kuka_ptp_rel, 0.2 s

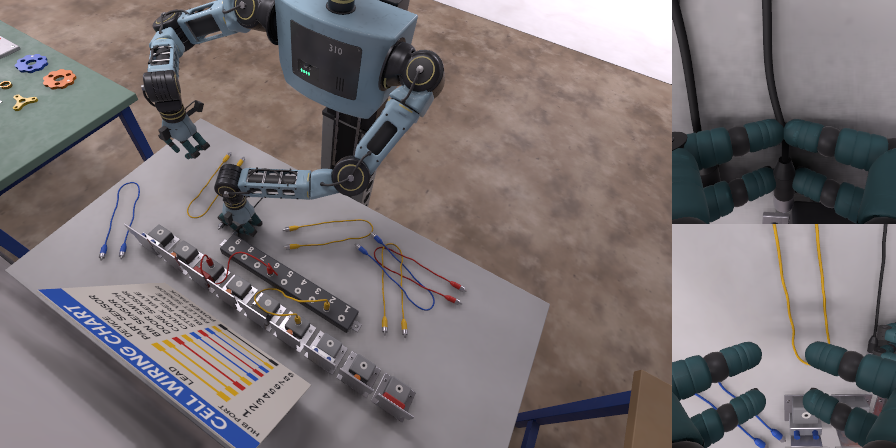R joints 30 64 -36 124 70 -100 -43, 385 -275 155, 0 0 -100, 1 100 0, 25, tips 19 -21 109, 19 20 109, -19 20 109, -19 -20 109. L joints 46 -5 -72 62 42 -85 -24, 429 -75 -10, 0 -1 -100, -7 100 -1, 0, tips 19 7 107, 19 -8 107, -19 -12 107, -19 13 107. Torso joints 769. Base. Camera 807 419 930, -49 -24 -84, -52 85 6

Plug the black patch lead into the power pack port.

R: PTP_REL {A1 -0.06, A2 0.09, A3 0.04, A4 0.14, A5 0.02, A6 0.03, A7 0.08}
R: GRIP(25.2)
L: PTP_REL {A1 0.27, A2 0.50, A3 0.28, A4 1.80, A5 0.17, A6 -1.30, A7 0.64}
